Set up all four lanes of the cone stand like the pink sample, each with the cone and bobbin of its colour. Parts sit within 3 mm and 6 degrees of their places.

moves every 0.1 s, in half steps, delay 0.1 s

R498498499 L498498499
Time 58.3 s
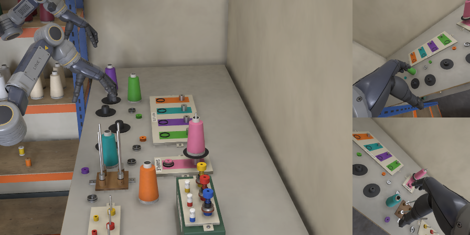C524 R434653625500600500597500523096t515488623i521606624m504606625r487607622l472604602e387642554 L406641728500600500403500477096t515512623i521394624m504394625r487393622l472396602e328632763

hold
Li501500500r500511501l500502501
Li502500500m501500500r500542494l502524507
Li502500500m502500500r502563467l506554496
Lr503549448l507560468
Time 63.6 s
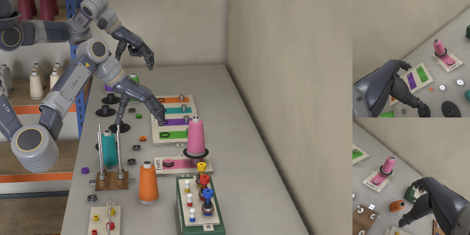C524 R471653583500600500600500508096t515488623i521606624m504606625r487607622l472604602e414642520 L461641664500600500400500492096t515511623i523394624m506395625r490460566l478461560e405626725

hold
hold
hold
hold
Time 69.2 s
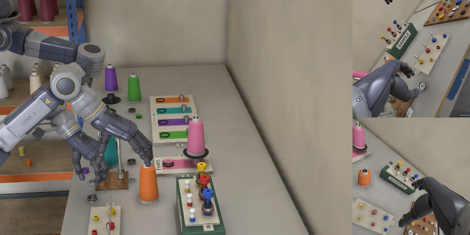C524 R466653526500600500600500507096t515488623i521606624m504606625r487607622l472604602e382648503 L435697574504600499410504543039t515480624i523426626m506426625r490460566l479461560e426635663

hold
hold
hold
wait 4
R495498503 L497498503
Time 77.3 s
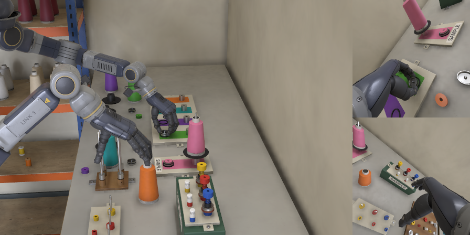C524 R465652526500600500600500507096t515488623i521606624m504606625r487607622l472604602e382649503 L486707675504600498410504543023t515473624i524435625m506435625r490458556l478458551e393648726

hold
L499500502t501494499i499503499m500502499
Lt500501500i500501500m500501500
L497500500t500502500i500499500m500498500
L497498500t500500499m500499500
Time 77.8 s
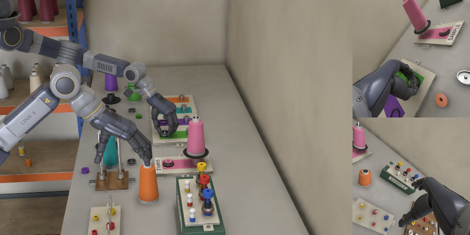C524 R465652526500600500600500507096t515488623i521606624m504606625r487607622l472604602e382649503 L486707675504600498410504543024t515474624i524435625m506435625r490458556l478458551e393648726

L497486500t500501500i500498500m500498500
L496472499t500502500i500497500m500497500
L488462490500494500500t500506501i500493500m500494500r500502503l500500502
L474458479499490502500t500504501m500494501r500502506l501502505
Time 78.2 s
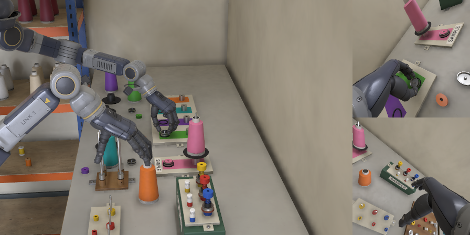C524 R465652526500600500600500507096t515488623i521606624m504606625r487607622l472604602e382649503 L486704674504600498410504543028t515475624i524432625m506432625r490458556l478458551e393647726

L455462464500482500500r500500505l501503504
L439474448500476500500t500501500m500498500r500500503l501502504
L431488439500474500500r500500502l500500503
L430498441500472500500r500500502l500500503e497530482
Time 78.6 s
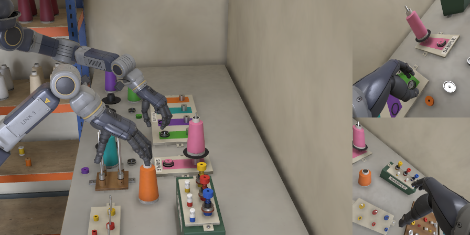C524 R465652526500600500600500507096t515488623i521606624m504606625r487607622l472604602e382649503 L477696666504600499405504531038t515480624i524426625m506426626r490459562l479461556e391648728

L439504448500474500500r500500502e502530478
L451508458499478502500r500500502e504528475
L467506474499486502500r500500502l500500501
L483502489
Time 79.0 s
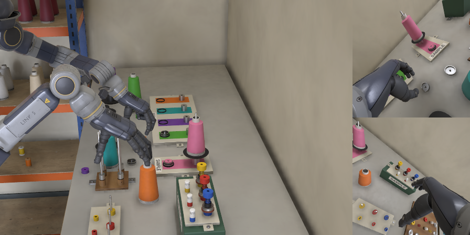C524 R465652526500600500600500507096t515488623i521606624m504606625r487607622l472604602e382648503 L463697654504600499401504511039t515480624i524426625m506426625r490459565l479461559e390655723

hold
hold
hold
hold
hold
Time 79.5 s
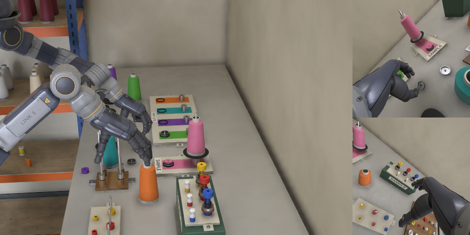C524 R465652526500600500600500507096t515488623i521606624m504606625r487607622l472604602e382649503 L462697653504600499401504510039t515480624i524426625m506426625r490459566l478461560e390656722

L497510500
L497522500
L499534502
L499538502501498498500
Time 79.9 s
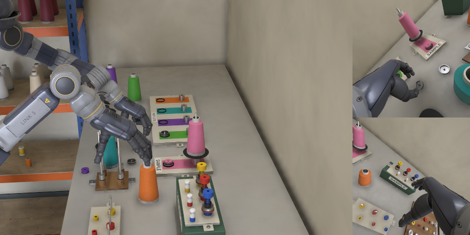C524 R465652526500600500600500507096t515488623i521606624m504606625r487607622l472604602e382649503 L462701653504600499401504510039t515480624i524426625m506426625r490459566l478461560e389657722

L496536502
L497530503e495508496
L499522502
L499514502t500496500i500504500m500504500
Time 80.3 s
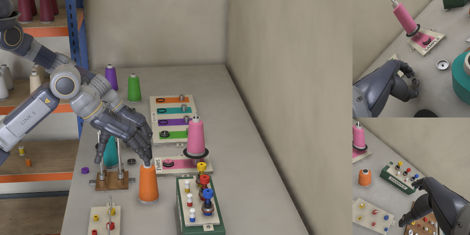C524 R465652526500600500600500507096t515488623i521606624m504606625r487607622l472604602e382649503 L462709653504600500401504509039t515480624i524426625m506426625r490459566l478461560e387660721

L499508502t500489500i500511500m500511500
Lt500496500i500502500m500501500
L497500500t500499500i500502500m500502500
Lt500499500i500502500m500501500
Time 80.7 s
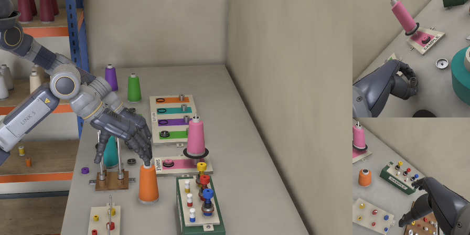C524 R465652526500600500600500507096t515488623i521606624m504606625r487607622l472604602e382649503 L462710653504600500401504509028t515474624i524432626m506431625r490459566l478461560e387661720

Lt501494499i499506499m500505499r500500499l501500499
Lt501490497i499507498m500506498r500500497l501500497
Lt501487497i499507498m500506498
Lr500500497l501500497
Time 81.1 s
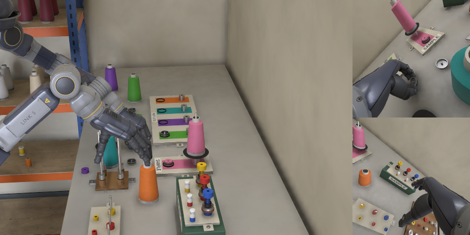C524 R465652526500600500600500507096t515488623i521606624m504606625r487607622l472604602e382649503 L462710653504600500401504509023t515473624i524435625m506434625r490459564l479461558e387661720

L499498502r500500497
L499490502l500500498
L499480504r500500497l500500498
L503468515
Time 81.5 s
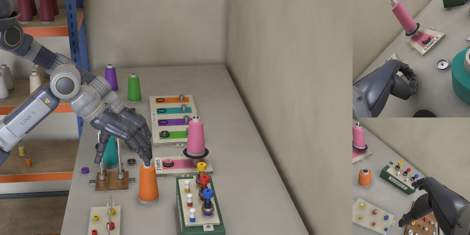C524 R465652526500600500600500507096t515488623i521606624m504606625r487607622l472604602e382649503 L462709653504600500401504509023t515472624i524435625m506434625r490459560l479460555e387661720

L510462529r500499497l500499498
L521462550
L530466571e492462535
L534470582r499499498l500499498e491458536
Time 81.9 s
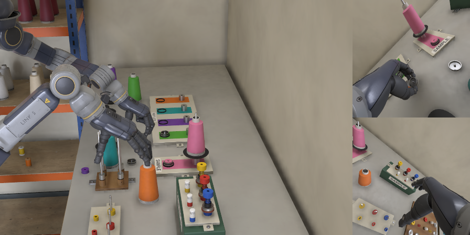C524 R465652526500600500600500507096t515488623i521606624m504606625r487607622l472604602e382649503 L466701662504600500401504509023t515472624i524435625m506434625r490459557l479460553e386657724

L536474586e488462531
L536482589
L536490589
L536500589
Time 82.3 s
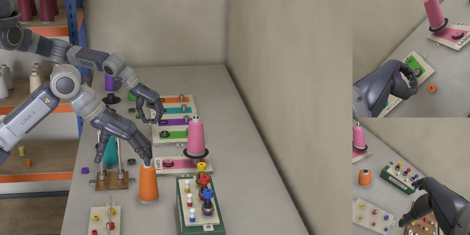C524 R465652526500600500600500507096t515488623i521606624m504606625r487607622l472604602e382649503 L475697683504600500401504510023t515472624i524435625m506434625r490458556l478459551e383647732

L536508586
L532508575e504482508
L525506561
L515502538
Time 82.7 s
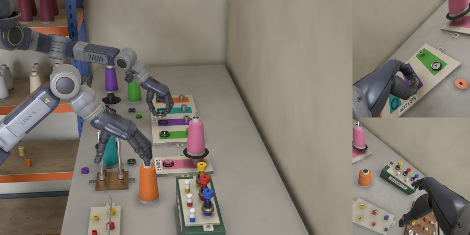C524 R465652526500600500600500507096t515488623i521606624m504606625r487607622l472604602e382649503 L482698698504600500401504510023t515472624i524435625m506434625r490458556l478459551e382645734

L506500518
hold
hold
hold
hold
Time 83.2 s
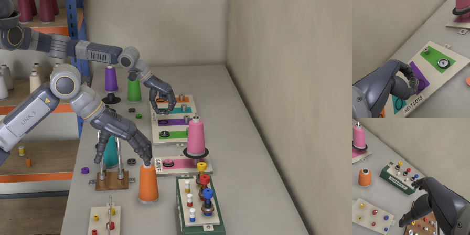C524 R465652526500600500600500507096t515488623i521606624m504606625r487607622l472604602e382649503 L484698702505600500401505509023t515472624i524435625m506434625r490458556l478459551e383644734

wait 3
L498500499
hold
hold
L497498500
hold
L497500500
L497506500
L497514500
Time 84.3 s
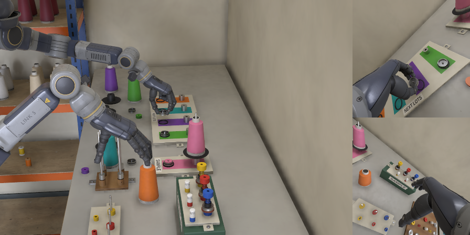C524 R465652526500600500600500507096t515488623i521606624m504606625r487607622l472604602e382649503 L484699702504600500401505509023t515472624i524435625m506434625r490458556l478459551e383644734

L498522499
L498526499
L498524499
L497518500
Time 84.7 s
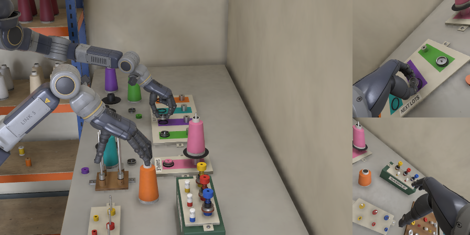C524 R465652526500600500600500507096t515488623i521606624m504606625r487607622l472604602e382649503 L484703702504600500401504509023t515472624i524435625m506434625r490458556l478459551e382646733

L497512500
L497506500
hold
hold
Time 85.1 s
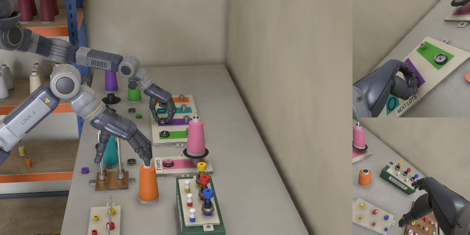C524 R465652526500600500600500507096t515488623i521606624m504606625r487607622l472604602e382649503 L484707702504600500401504509023t515472624i524435625m506434625r490458556l478459551e382648732

L500500500t501491498i499504499m500504499r500499500
Lt500497500i500501500m500501500
L498500499t500501500i500499500m500499500r500501500
L497498500r500501500
L496484499t500501500i500498500m500498500
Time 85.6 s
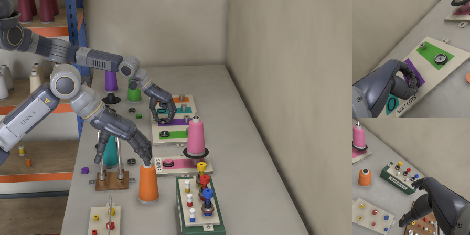C524 R465652526500600500600500507096t515488623i521606624m504606625r487607622l472604602e382649503 L484707702505600500401505509025t515473624i524434625m506434625r490458556l478459551e382648732

L497468495500502500500t500502500i500497500m500497500e504480508
L490462477500508500500t500506500i500494500m500494500r500500502l500501501
L482464455500516500500r500499504l500501503
L474470427500526500500r500501505l501503504
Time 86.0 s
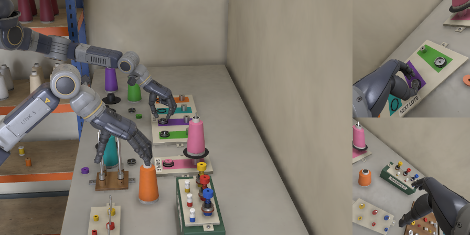C524 R465652526500600500600500507096t515488623i521606624m504606625r487607622l472604602e382649503 L483701699504600500401504512032t514476624i524430625m506430625r490459556l478459551e383645733

L468480410500532500500r500501503l501501505e514492499
L465486400500534500500i500499500m500499500r500502504e519492495
L464486399500536500500l500500502e523496490
L462490397499536502500r500501503l500500502e527498486
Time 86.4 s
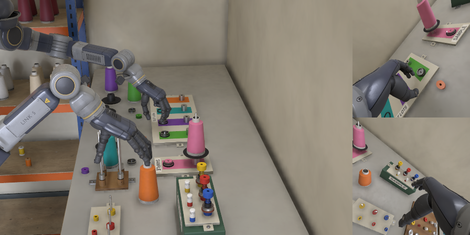C524 R465652526500600500600500507096t515488623i521606624m504606625r487607622l472604602e382649503 L477697681505600499406505534038t514480624i524427625m506427625r490460562l479461556e385644733

L464494399499534502500r500500502e532500482
L465500397500534500500l500500502e536502478
L465504397500536500500r500499501e540504473
L464506399499536502500r500499501e541504469
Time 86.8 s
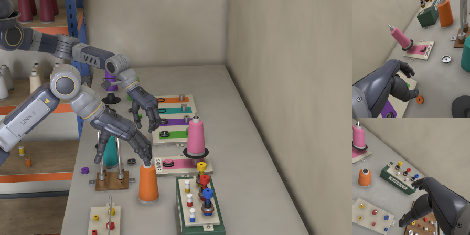C524 R465652526500600500600500507096t515488623i521606624m504606625r487607622l472604602e382649503 L469695658504600498419504558039t514480624i524426625m506426625r490460565l478461559e391643730

L462508400497534500500e542504464
L466506408498532499500
L472504423500528500500
L482502452500516500500
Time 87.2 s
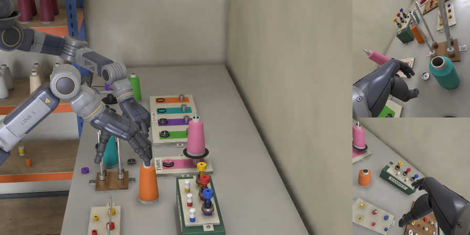C524 R465652526500600500600500507096t515488623i521606624m504606625r487607622l472604602e382649503 L462697635503600497437504578039t514480624i524426625m506426625r490460566l478461559e401644722

L490502477498508499500
hold
hold
hold
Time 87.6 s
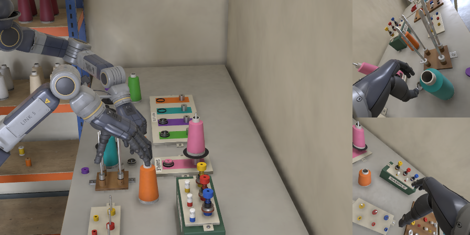C524 R465652526500600500600500507096t515488623i521606624m504606625r487607622l472604602e382649503 L460698628503600497444504583039t514480624i524426625m506426625r490460566l478461559e404645718

hold
hold
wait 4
L497508503
L497520503
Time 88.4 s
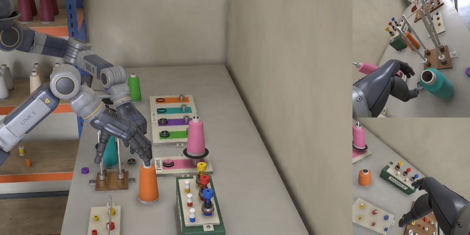C524 R465652526500600500600500507096t515488623i521606624m504606625r487607622l472604602e382649503 L460698628503600496444505583039t514480624i524426625m506426625r490460566l478461559e403645718

L500532503
L500538503
L499536502e499510494
L497528500500498500500
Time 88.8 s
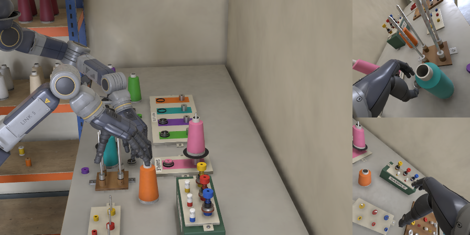C524 R465652526500600500600500507096t515488623i521606624m504606625r487607622l472604602e382649503 L460706628502600496444504583039t514480624i524426625m506426625r490460566l478461559e402649717

L499520502
L496514502t501496500i500504500m500504500
L497506500t501489500i500511500m500511500
L499502502t501496500i499502500m500501500
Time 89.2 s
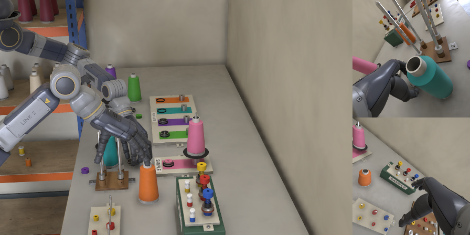C524 R465652526500600500600500507096t515488623i521606624m504606625r487607622l472604602e382649503 L460710628502600496443504582037t515479624i524427625m506427625r490460566l478461559e402650717

Lt500499500i499502500m500502500
Lt500498499i499503499m500502499
Lt500492498i500506499m500506499r500500499l501500499
Lt501488497i500507498m500507498r500500497l501500497
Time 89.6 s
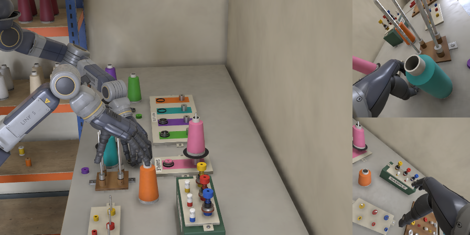C524 R465652526500600500600500507096t515488623i521606624m504606625r487607622l472604602e382649503 L460710628502600496443504582027t515474624i523433625m506432625r490460566l478461559e402650717

Lt501487497
Lr500500497l501500497
Lr500500497
L499488502l501499498
